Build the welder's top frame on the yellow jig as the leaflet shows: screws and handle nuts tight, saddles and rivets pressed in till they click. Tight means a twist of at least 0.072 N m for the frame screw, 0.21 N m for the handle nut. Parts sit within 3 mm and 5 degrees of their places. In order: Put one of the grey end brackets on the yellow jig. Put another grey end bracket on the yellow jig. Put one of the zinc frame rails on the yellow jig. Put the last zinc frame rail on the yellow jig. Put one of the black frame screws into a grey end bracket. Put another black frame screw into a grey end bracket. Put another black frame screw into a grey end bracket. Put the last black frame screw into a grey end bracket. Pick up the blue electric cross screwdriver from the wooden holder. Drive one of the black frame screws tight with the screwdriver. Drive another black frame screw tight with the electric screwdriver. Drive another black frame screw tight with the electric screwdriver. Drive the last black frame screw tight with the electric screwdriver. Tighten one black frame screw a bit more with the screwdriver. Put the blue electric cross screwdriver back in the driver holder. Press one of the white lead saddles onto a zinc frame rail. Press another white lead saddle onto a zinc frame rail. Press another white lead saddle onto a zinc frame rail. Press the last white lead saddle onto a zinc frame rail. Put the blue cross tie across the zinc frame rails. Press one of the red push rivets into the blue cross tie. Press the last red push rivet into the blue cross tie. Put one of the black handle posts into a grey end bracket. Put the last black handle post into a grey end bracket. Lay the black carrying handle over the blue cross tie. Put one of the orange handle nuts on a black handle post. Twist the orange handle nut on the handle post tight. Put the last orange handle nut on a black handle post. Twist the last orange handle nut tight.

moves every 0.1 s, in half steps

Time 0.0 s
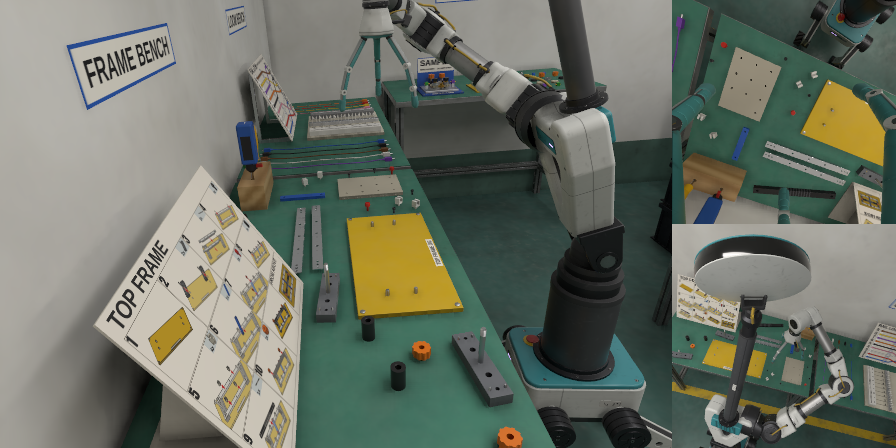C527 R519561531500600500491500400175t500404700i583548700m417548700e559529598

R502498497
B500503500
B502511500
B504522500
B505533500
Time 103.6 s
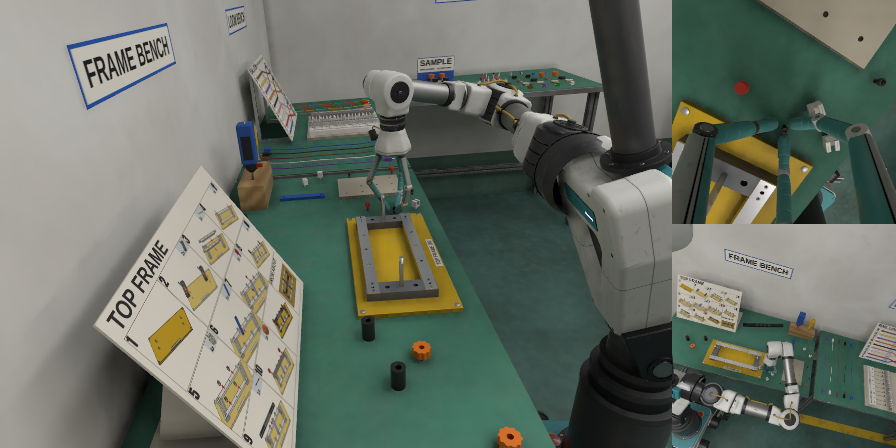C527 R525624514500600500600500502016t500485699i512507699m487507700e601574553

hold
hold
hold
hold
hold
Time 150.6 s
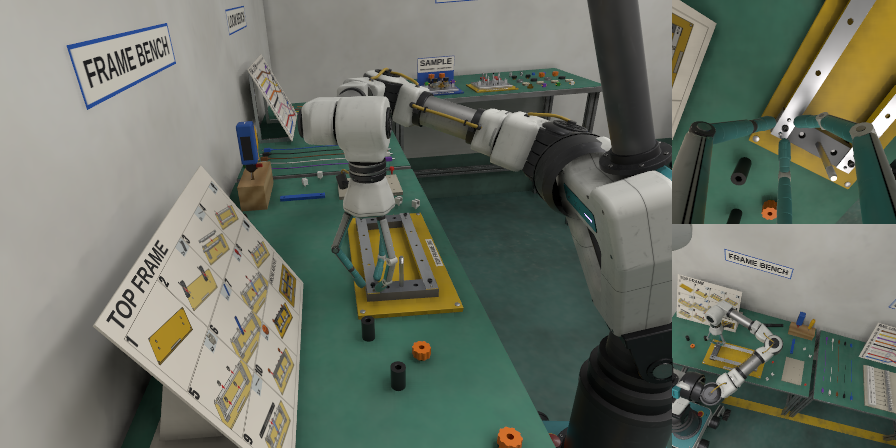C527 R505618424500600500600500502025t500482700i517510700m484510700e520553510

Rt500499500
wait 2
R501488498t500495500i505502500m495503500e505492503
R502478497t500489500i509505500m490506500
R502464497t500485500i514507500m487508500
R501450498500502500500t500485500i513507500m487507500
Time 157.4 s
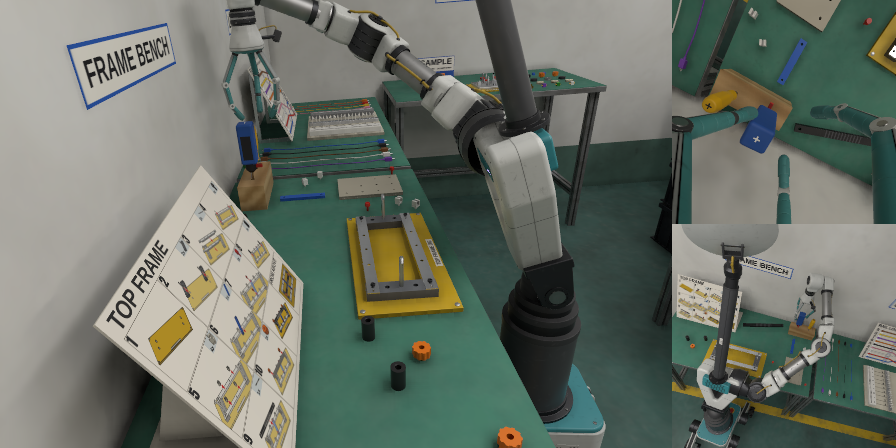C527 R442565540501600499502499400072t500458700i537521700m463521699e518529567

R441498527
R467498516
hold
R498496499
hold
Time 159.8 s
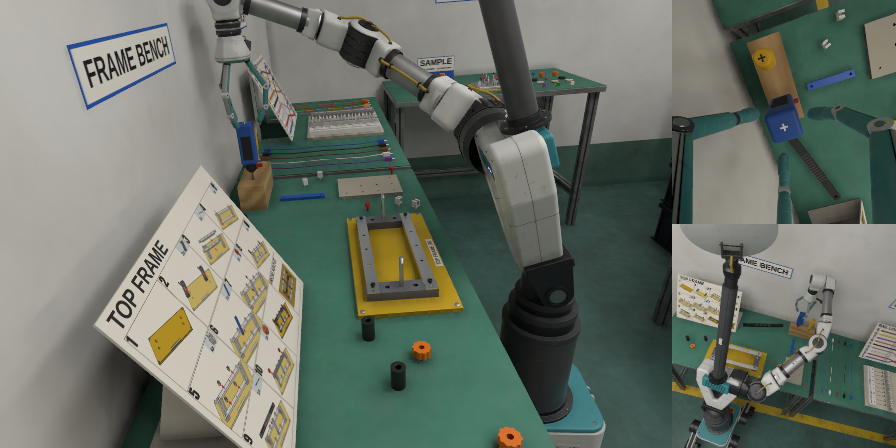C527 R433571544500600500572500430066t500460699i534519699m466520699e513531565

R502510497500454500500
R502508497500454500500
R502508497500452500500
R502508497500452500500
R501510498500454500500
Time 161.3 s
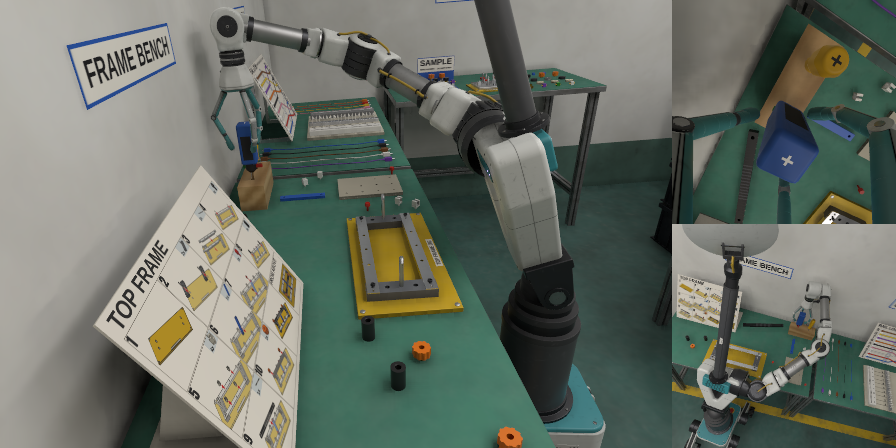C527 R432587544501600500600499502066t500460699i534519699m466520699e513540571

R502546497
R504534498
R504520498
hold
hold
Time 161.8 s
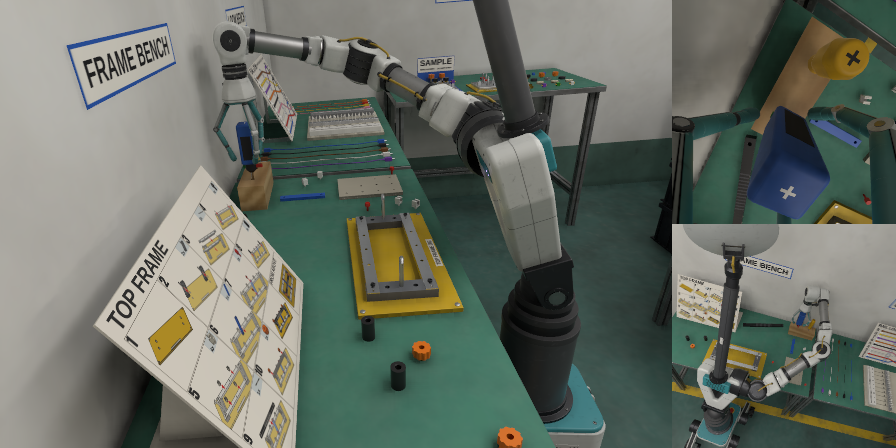C527 R432594544500600500600500502066t500460699i534519699m466520699e514543573

hold
hold
R502498501
R500496503
hold
R502496501
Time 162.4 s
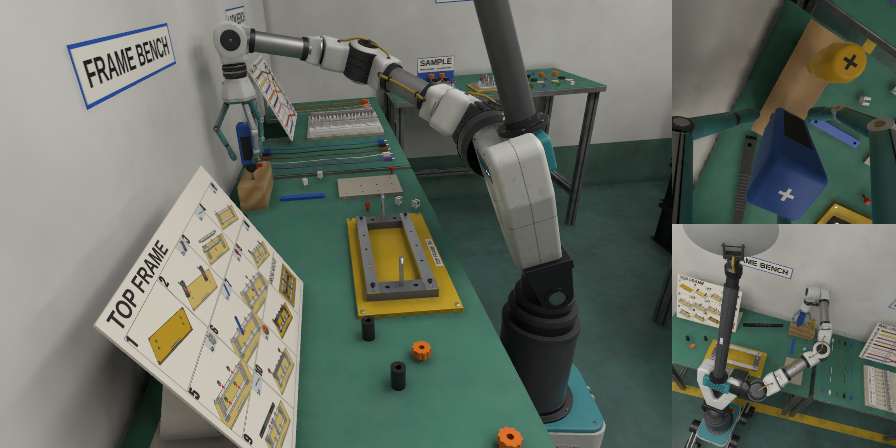C527 R432594545500600500600500502066t500460699i534519699m466520699e514544573

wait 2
Rt500505500i495498500m504497500
R502498497t500511500i490495500m509494500
Rt500512500i490494500m510494500
Rt500512500i490494500m510494500
Rt500500499i498499500m502499500
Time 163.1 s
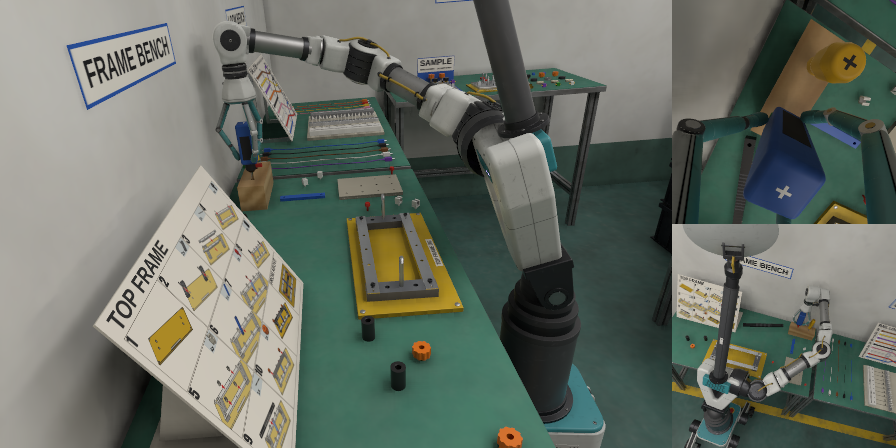C527 R432594545500600500600500502044t500473699i526514700m474514700e514544573

Rt500502499i492497498m507497498
Rt500507497i486493495m514493495
Rt500511497i483491494m517491494
hold
Rm516493496
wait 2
R502488497i484493495
R502480497
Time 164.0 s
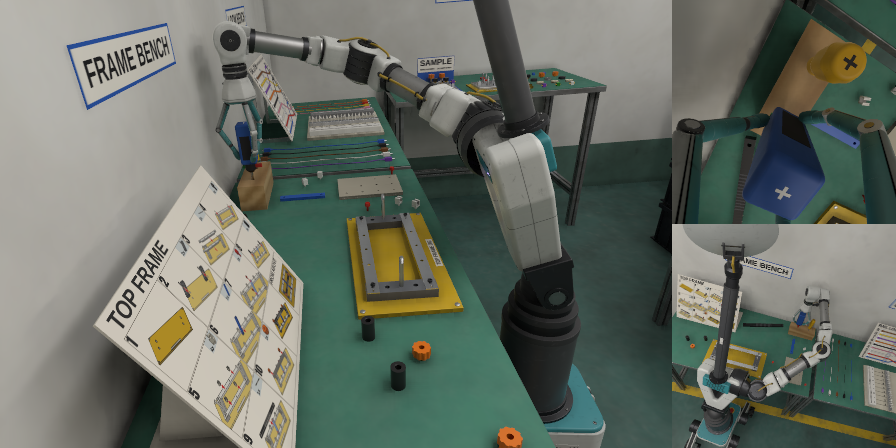C527 R432594545501600500600499502042t500474698i525512699m475513699e514544573

R502472497
R502470497
R502468497
R502472497
R502478497i483494495m517493495
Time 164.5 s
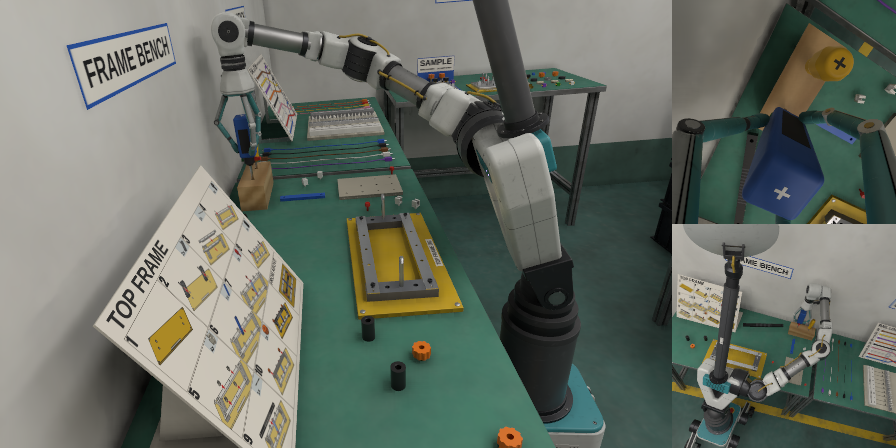C527 R432589545500600500600500502042t500474698i524513699m475513699e514541572

hold
hold
hold
R504480498
R504466498
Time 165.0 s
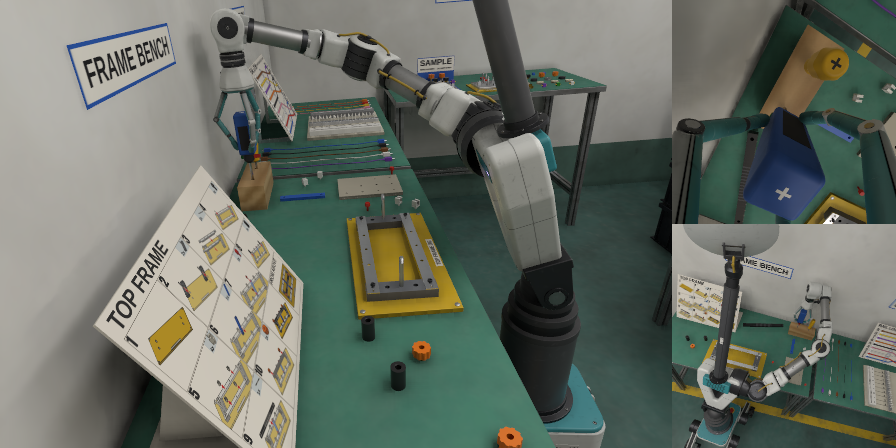C527 R432587545501600500600499502042t500475698i524513699m475513699e513541571

R504456498m518494495
R502454497
R502454497
R502452497
R504452498
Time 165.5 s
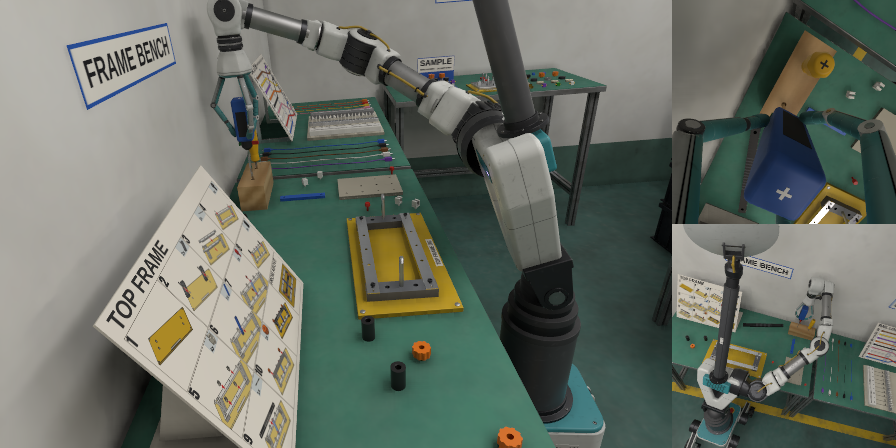C527 R432577545501600500600499502041t500475698i524513699m475513699e513537568

R504456498e498478482
R503470500
R502482497
R502492497
hold
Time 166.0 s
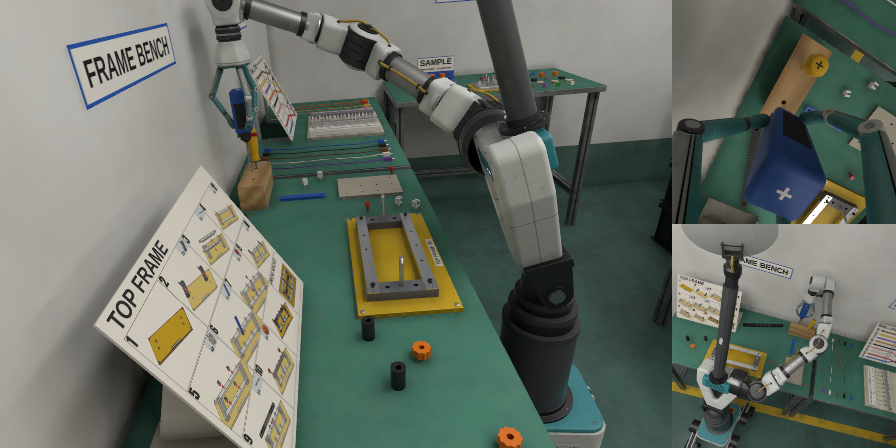C527 R432573545501600500600499502041t500475698i524513699m475513699e513533566

hold
hold
hold
R518490488
R537482479t500508498m518495495e518496516
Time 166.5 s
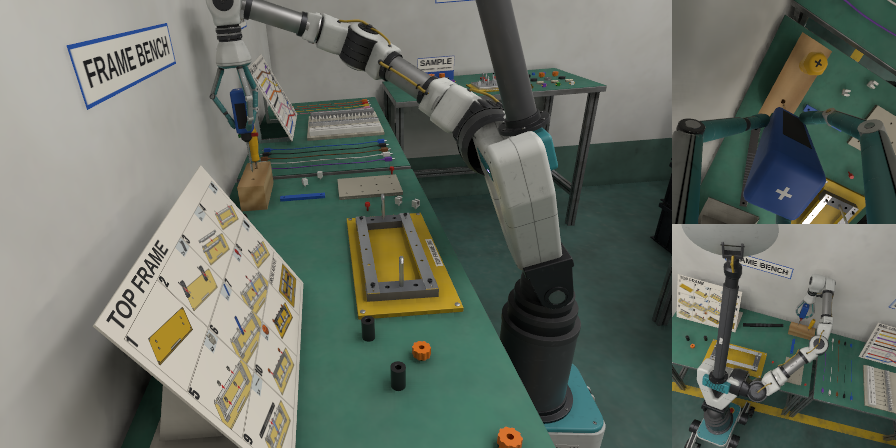C527 R433573545501600500600499502041t500475698i524513699m475513699e513533566

R561478462e537480524
R578480450
R587490439
R587498437i482494495m518494495e537498531
R588502435
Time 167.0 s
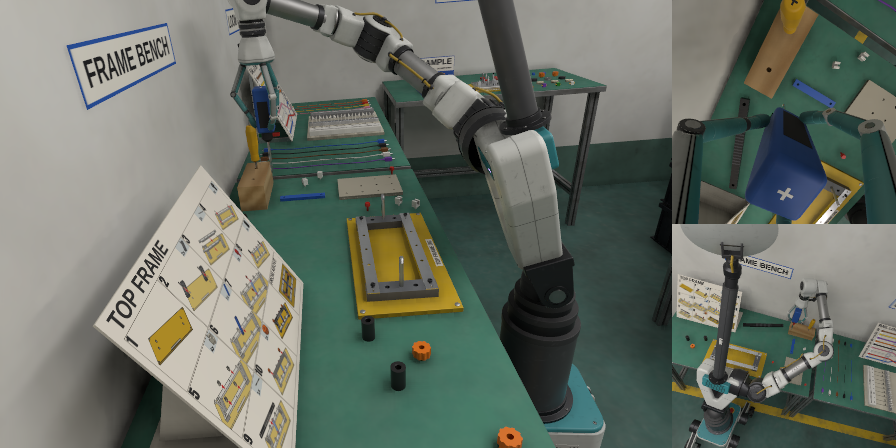C527 R450571533500600500600500502041t500475698i525513699m475514699e522530573

R589502433
R590500432
R589502433
R590502432e521498512
R588502435i481495495
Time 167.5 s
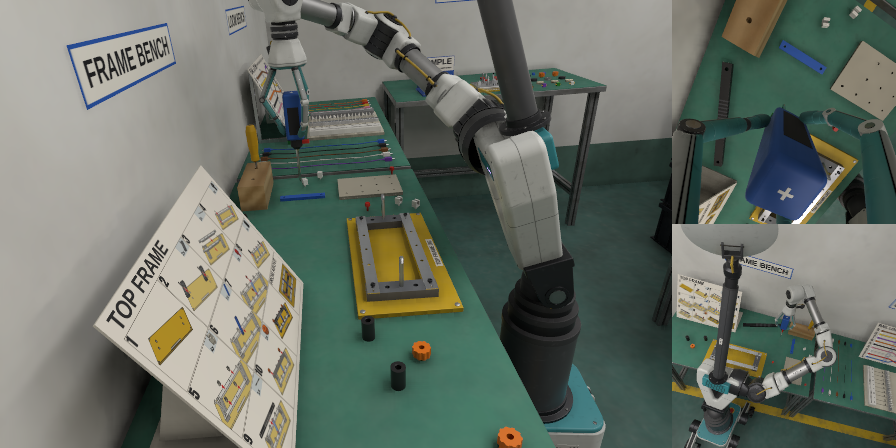C527 R469572518500600500600500502041t500476698i525513699m475514699e528529577

R574502444
R556498459
R535496476t500506499
hold
hold
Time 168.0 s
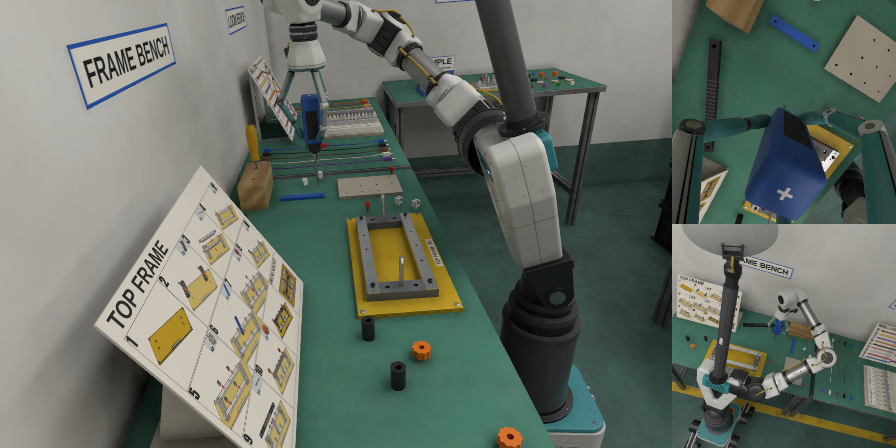C527 R478573511500600500600500502041t500476698i524514699m475514699e530528577

Rm519494495
R502496497
R503496495
R516498487i481495495
R532500476
R551502463
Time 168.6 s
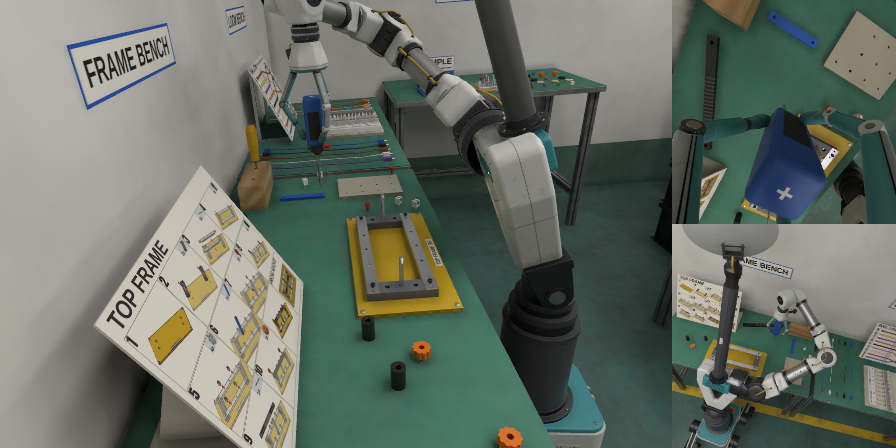C527 R481573509500600500600500502041t500476698i524514699m475514699e530528577

R566502451e510490500
R575504446
R578504445
R573508449
R562510454
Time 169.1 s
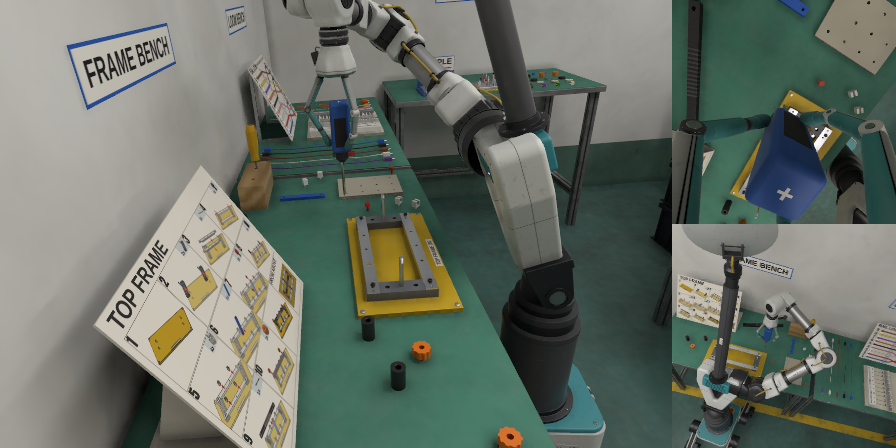C527 R496575498500600500600500502041t500476698i524514699m475514699e532524575

R547516465
R532518476e503500502
R520518485
R514512490
R510506493
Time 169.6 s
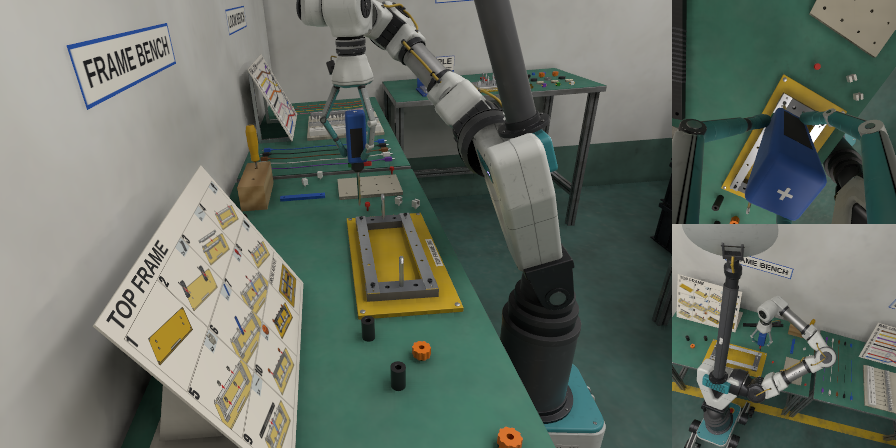C527 R502579493500600500600500502041t500476698i524514699m475514699e532523574

hold
hold
hold
R501502498t500505499
R498510499
R498516499
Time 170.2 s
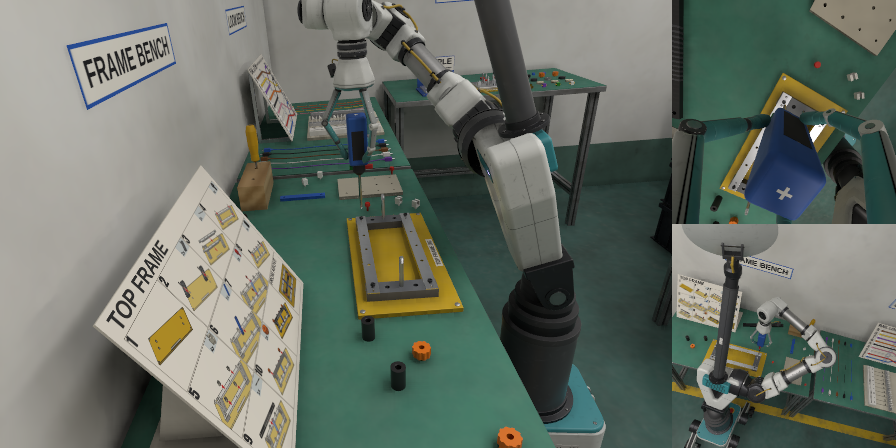C527 R503581493500600500600500502041t500476698i524514699m475514699e531524575

R498518499
R500516497
R500516497
Rm520495495
hold
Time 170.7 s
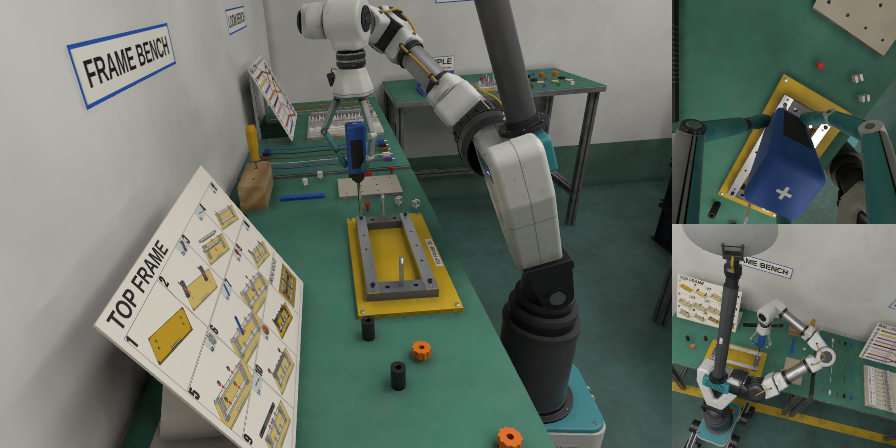C527 R502586493501600500600499502041t500476698i524514699m475514699e530525575

hold
Ri481496495m520495494
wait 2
R501498498
hold
R502500497
R502500497
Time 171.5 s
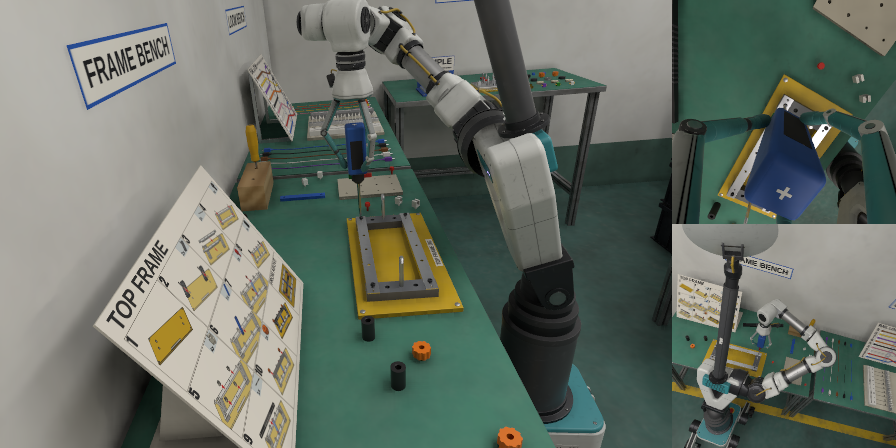C527 R502586493500600500600500502041t500476698i524514699m475514699e530526575

R502500497
R502500497
R504500498m519495495
R503500500t500504499
hold
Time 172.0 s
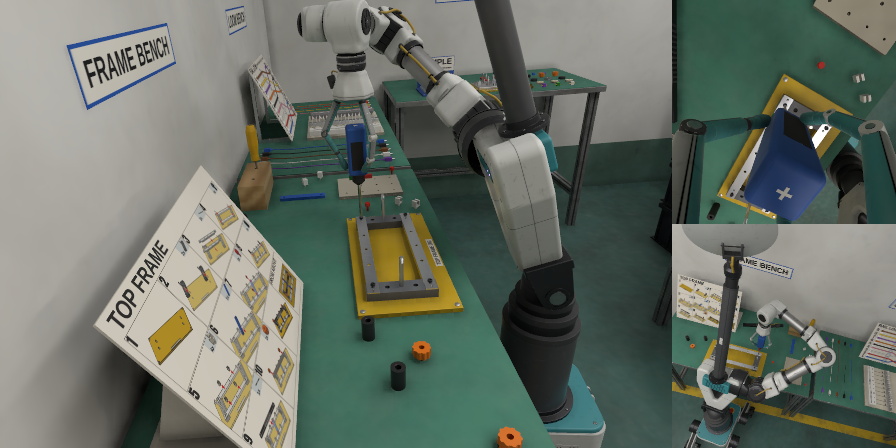C527 R502587493500600500600500502041t500476698i524514699m475514699e530526575

R501500498
Rm519496495
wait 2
R501502498
Rm520496495
hold
R501504498i482496496m519496495
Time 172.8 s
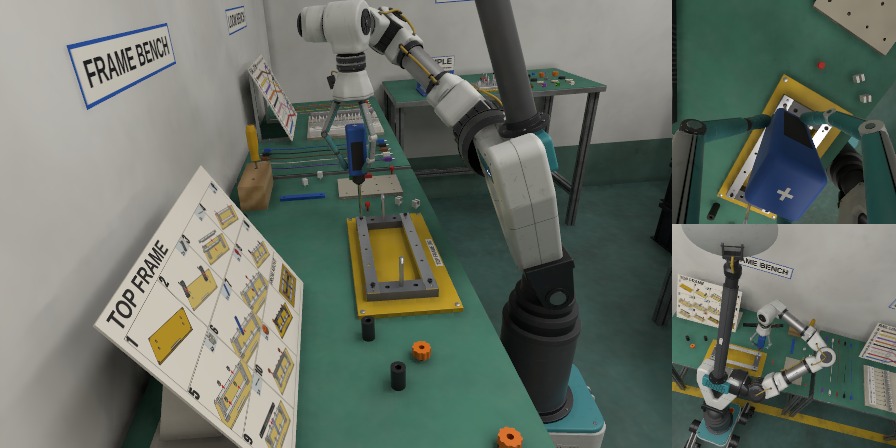C527 R502587493501600500600499502041t500476698i525514699m475515699e530526575

Rm519495495
Ri481497496
R501504498
hold
hold
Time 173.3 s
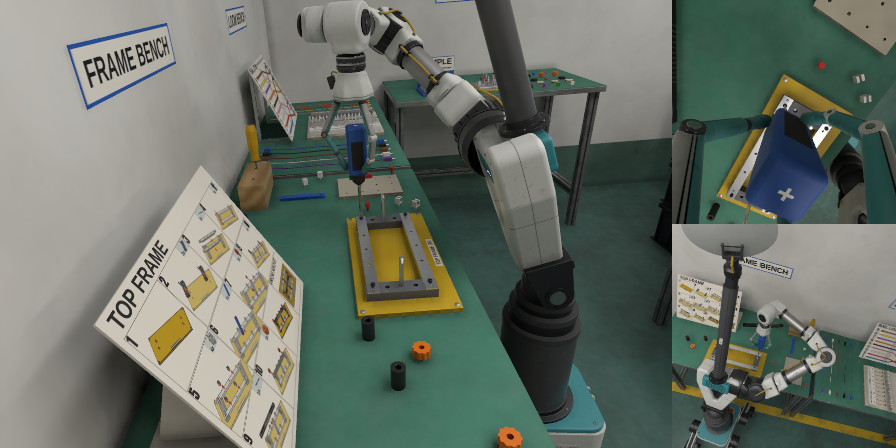C527 R502587493501600500600499502041t500476698i525515699m475515699e530526575

hold
hold
hold
hold
hold
